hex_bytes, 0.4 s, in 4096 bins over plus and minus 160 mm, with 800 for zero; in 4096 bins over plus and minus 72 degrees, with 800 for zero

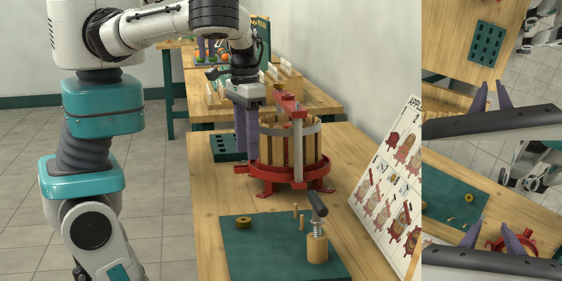R 65 402 1386, 0 100 1, -35 -1 94, 56. L -26 250 2048, 0 100 0, -86 0 -51, 25. Base. Camera 554, -1 26 97, 100 5 0

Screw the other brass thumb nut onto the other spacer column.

9E94D2AEB7F7806523907800800800800800800CE4800800800
